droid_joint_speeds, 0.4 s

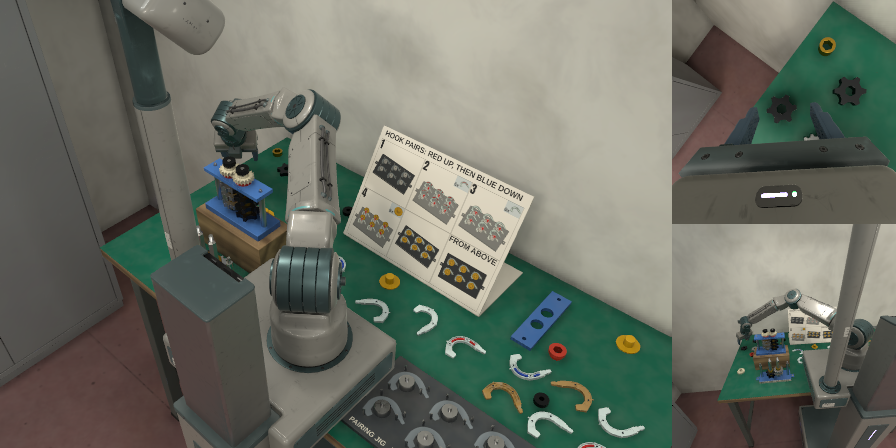R joints -38 71 50 69 -85 46 -112, 437 645 901, 36 34 -87, 67 -74 0, 71. Torso joints 589. Base. Camera -493 -590 1971, 55 52 -66, 68 -74 -1

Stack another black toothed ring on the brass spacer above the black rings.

[-0.04, 0.08, -0.05, -0.08, -0.03, -0.07, -0.04, 0.36, 0.000, 0.000, 0.000, 0.000]
